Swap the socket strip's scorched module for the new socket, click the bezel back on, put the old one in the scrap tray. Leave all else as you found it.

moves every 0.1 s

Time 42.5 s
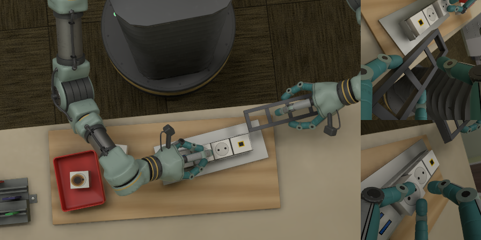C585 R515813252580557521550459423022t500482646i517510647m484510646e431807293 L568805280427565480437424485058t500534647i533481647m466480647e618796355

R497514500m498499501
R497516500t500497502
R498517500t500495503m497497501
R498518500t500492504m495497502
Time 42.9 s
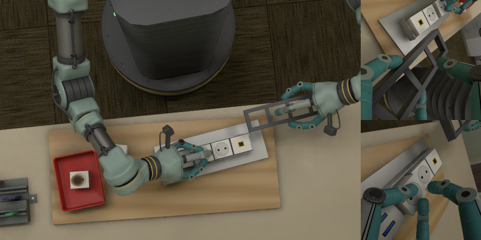C585 R514816252580556521549459423018t500486644i517510647m486512646e431808294 L568805280427565480437424485058t500534647i533481647m466480647e618796355

R498518500t500490505
R498518500t500489505m494496502
R498518501t500488505m493496501
Rt500487505m493495501e506507505
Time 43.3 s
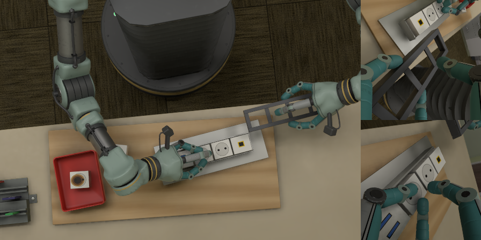C585 R514818252580556521549458423019t500486645i517510647m486512646e431809295 L568805280427565480436424485058t500534647i533481647m466480647e618796355

R499516501t500486505m492495501
Rt500485506
R499514501t500483506m491494501
R500506501t500482506m490494501
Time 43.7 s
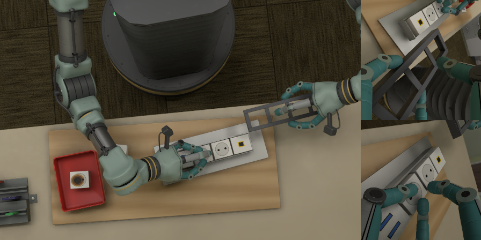C585 R514818252581555521549458423019t500486644i517510647m486512646e432810295 L568805280427565480437424485058t500534647i533481647m466480647e618796355

R500496501t500481506m490493501
R501487502t500481506m489493502
R500480503t500482505m490495502
R499483504
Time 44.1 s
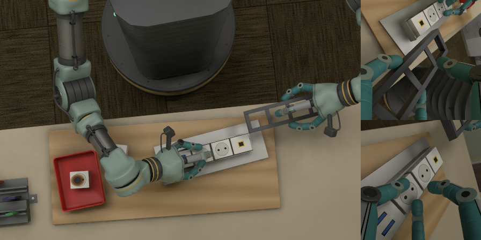C585 R515816251579557521550460423033t500469650i517510647m477505647e431808293 L568806279427565481437424484058t500534647i533481647m466480647e618796355

R499488503t500503500m502503500
Rt500512497m506505499
Rt500513497m507505499
R499498500t500509497
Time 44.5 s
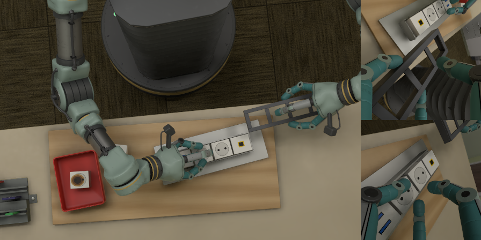C585 R515813252579558521550459423027t500476648i517510647m480509647e430807293 L568805280427565480437424485058t500534647i533481647m466480647e618796355

hold
hold
R488493498t500492500i507504500m494504500
R475488495m493504500
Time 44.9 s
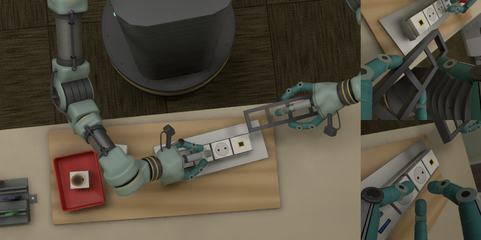C585 R514812252579558521550459423026t500479647i518511647m482510647e430806292 L568805280427565480437424485058t500534647i533481647m466480647e618796355

R459487491500500501500t500493500e475489495
R448490489499500502500e469488497 L496498500
R442493487e467487498 L486499494
R442493486499500502500i501500500e466486499 L473500487500500501500
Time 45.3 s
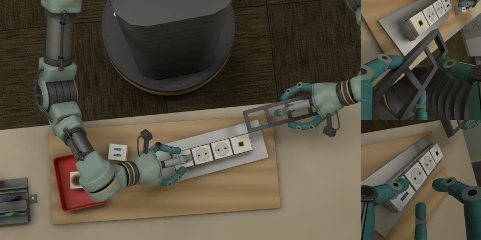C585 R498809248578559520550460424040t500472647i524514647m476514647e419803292 L567805279427565480437424485058t500534647i533481647m466480647e618796354

R447494487e471486499 L459501479
R456496490 L450501474500500501500
R472497494 L445501471500500502500
R486498498 L443501470
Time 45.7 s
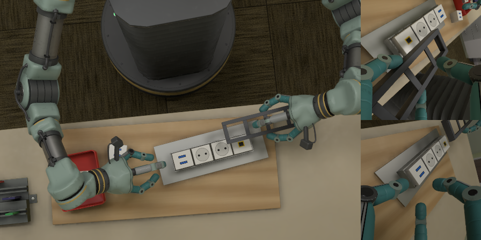C585 R482808244578560520551460424040t500472647i524514647m476514647e410799292 L551806271426564481438423484058t500534647i533481647m466480647e609800343

L444501470499499502500e461511461
L444501471499499502500e459510462
L444502471e458508465
L446503472e459505467
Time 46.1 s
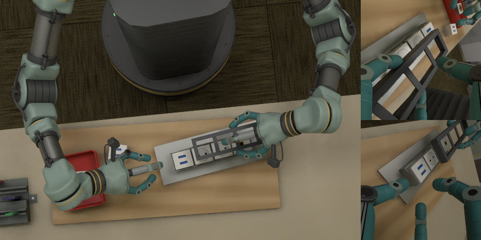C585 R481808244577560520551460424040t500472647i524514647m476514647e409798292 L532807260424562480440422484058t500534647i533481647m466480647e596803331

L457509478499500501500
L470515486
L485514493
hold
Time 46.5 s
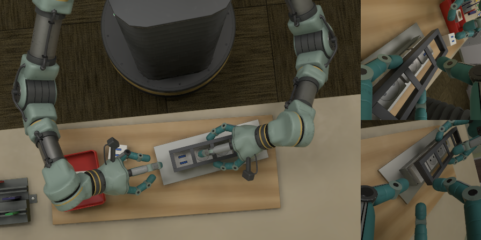C585 R481808244578560520551460424040t500472647i524514647m476514647e409798292 L519811254424562480440421485058t500534647i533481647m466480647e586806325

hold
hold
hold
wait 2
R501499501 L502498502
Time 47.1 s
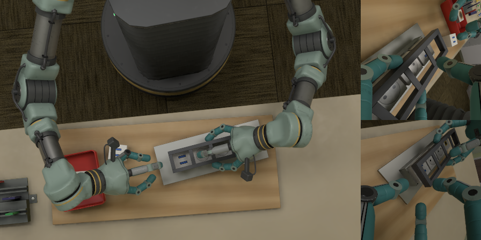C585 R481808244578560520551460424040t500472647i524514647m476514647e409798292 L519812253424562480440421485058t500534647i533481647m466480647e586806325

hold
hold
R501499502
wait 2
L500504500501500501500
